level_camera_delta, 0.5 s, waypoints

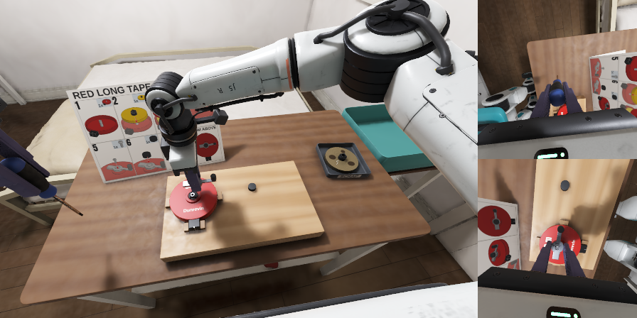R -116 441 293, 0 100 0, 17 0 -99, 31. L -378 302 199, 0 100 0, -19 0 98, 29. Base. Head -8 50. Camera 1347, 0 77 64, 100 0 0

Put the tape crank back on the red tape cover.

R485525486500500501469 L500500500500500500492 B500500500
